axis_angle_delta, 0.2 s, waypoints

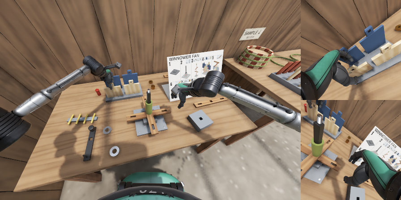R 468 -128 170, -1 6 -100, 97 23 1, 52, tips 15 13 124, 23 80 126, 7 80 126, -10 41 65, -22 39 59. L 637 267 136, 0 0 -100, -97 -24 0, 55, tips 15 -12 124, 24 -81 126, 6 -82 126, -9 -40 65, -21 -39 59. Base. Head 1 42. Camera 133 1 561, 66 1 -75, 2 -100 0

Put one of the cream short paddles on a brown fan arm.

right position: 0.0 0.0 0.0; thumb: 0.0 0.0 0.0; index: 0.0 0.0 0.0; middle: 0.0 -0.1 0.0; ring: 0.0 0.0 0.0; little: 0.0 0.0 0.0
left position: 0.1 0.0 -2.3; rotation: 0.01 -0.99 0.13 0.5; gripper: 5.4; thumb: 0.0 0.0 0.0; index: 0.0 0.0 0.0; middle: 0.0 0.0 0.0; ring: 0.0 0.0 0.0; little: 0.1 0.0 0.0
base: 0.0 0.0 0.0
